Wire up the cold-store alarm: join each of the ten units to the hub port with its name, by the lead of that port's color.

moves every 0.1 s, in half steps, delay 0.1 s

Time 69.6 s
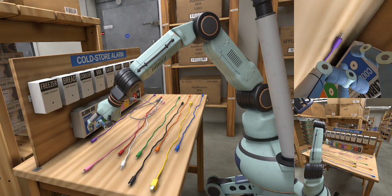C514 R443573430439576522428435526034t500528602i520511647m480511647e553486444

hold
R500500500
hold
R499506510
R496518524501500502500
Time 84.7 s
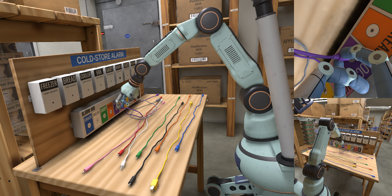C514 R458572495445581519423442527018t500529602i511497641m490497641e566479464

R489502505
R494502502
R502500499
R508500497
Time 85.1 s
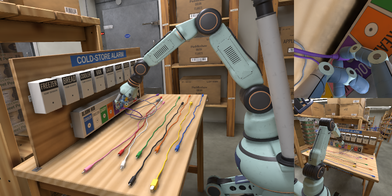C514 R457572496445581519423442527018t500528602i511497641m490496641e565479465

R508500497
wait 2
Ri494502496m505502497
Ri511507498m489507498
hold
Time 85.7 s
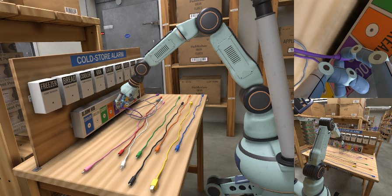C514 R457572495445581519423441526018t500529602i511499642m490498642e566479465

Ri512505497m488506497
Ri511507503m489508503
Ri503506506m497506506
Ri497504506m502504506
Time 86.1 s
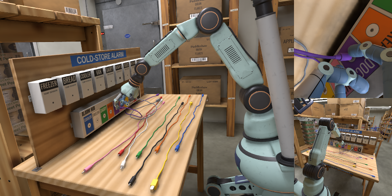C514 R458572495445581519423441526034t500528602i523506639m478505639e566478464

Ri495502504m504502504
Ri496501502m504501502
Ri498501501
hold
